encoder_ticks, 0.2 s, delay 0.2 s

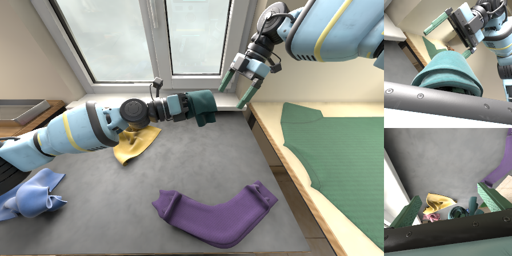R joints 152 20 -119 55 -34 85 98, 638 -133 391, -14 41 -90, -95 -32 0, 110. L joints 111 35 -78 101 136 -8 163, 595 -44 397, 32 -95 1, -73 -23 65, 3. Torso joints 258. Base. Head 0 43. Camera 241 0 610, 73 0 -68, 0 -100 0
3775,2277,695,2674,1663,3017,3166,110,3313,2443,1157,3198,3599,1955,3903,3,258,0,0,2048,2047,2537

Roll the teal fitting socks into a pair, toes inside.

3775,2277,695,2674,1663,3017,3166,110,3260,2438,1178,3195,3674,1959,3975,0,258,0,0,2048,2048,2538
